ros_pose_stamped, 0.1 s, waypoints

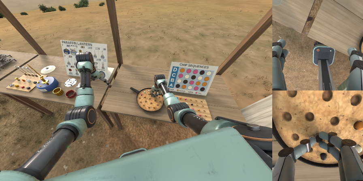R 582 -318 45, 0 0 -100, 41 91 0, 5, tips 0 -12 145, 12 11 146, -12 9 146. L 628 151 267, 0 0 -100, 0 -100 0, 126, tips 0 75 145, 12 -74 147, -12 -74 147. Base. Camera 128 -18 793, 59 -14 -79, -23 -97 0
right_pose: {position: {x: 0.5825, y: -0.3177, z: 0.0455}, orientation: {x: 0.208, y: 0.978, z: 0.001, w: 0.001}}
right_gripper: {position: 0.0048}
right_thumb: {thumb_x: 0.0000, thumb_y: -0.0117, thumb_z: 0.1451}
right_index: {index_x: 0.0115, index_y: 0.0109, index_z: 0.1463}
right_middle: {middle_x: -0.0115, middle_y: 0.0095, middle_z: 0.1458}
left_pose: {position: {x: 0.6284, y: 0.1509, z: 0.2669}, orientation: {x: -1.000, y: -0.001, z: 0.001, w: 0.001}}
left_gripper: {position: 0.1261}
left_thumb: {thumb_x: 0.0000, thumb_y: 0.0751, thumb_z: 0.1454}
left_index: {index_x: 0.0115, index_y: -0.0741, index_z: 0.1465}
left_middle: {middle_x: -0.0115, middle_y: -0.0741, middle_z: 0.1465}
base: {forward: 0.0000, left: 0.0000, turn_left: 0.000}

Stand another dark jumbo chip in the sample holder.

right_pose: {position: {x: 0.5795, y: -0.3207, z: 0.0576}, orientation: {x: 0.205, y: 0.979, z: 0.001, w: 0.001}}
right_gripper: {position: 0.0000}
right_thumb: {thumb_x: 0.0000, thumb_y: -0.0032, thumb_z: 0.1417}
right_index: {index_x: 0.0115, index_y: 0.0030, index_z: 0.1433}
right_middle: {middle_x: -0.0115, middle_y: 0.0041, middle_z: 0.1435}
left_pose: {position: {x: 0.6281, y: 0.1504, z: 0.2671}, orientation: {x: -1.000, y: 0.000, z: 0.001, w: 0.000}}
base: {forward: -0.0009, left: -0.0004, turn_left: 0.000}
